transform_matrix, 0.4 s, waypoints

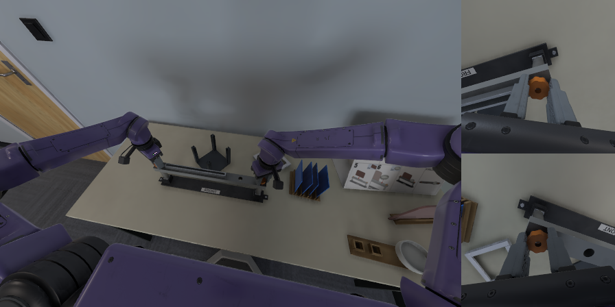R 434 -57 157, 0 1 -100, -51 86 0, 28. L 435 383 158, 0 0 -100, 47 88 0, 28. Base. Camera 124 13 708, 60 11 -79, 18 -98 0
right matrix: -0.859 -0.512 0.002 0.434 -0.512 0.859 0.005 -0.057 -0.004 0.003 -1.000 0.157; gripper: 0.028
left matrix: -0.882 0.471 -0.001 0.435 0.471 0.882 -0.001 0.383 0.000 -0.002 -1.000 0.158; gripper: 0.028
base: 0.000 0.000 0.000

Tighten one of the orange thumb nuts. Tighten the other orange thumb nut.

right matrix: -0.990 0.144 0.004 0.434 0.144 0.990 0.002 -0.057 -0.004 0.003 -1.000 0.157; gripper: 0.018
left matrix: -0.382 0.924 -0.003 0.435 0.924 0.382 -0.001 0.383 0.000 -0.003 -1.000 0.158; gripper: 0.018
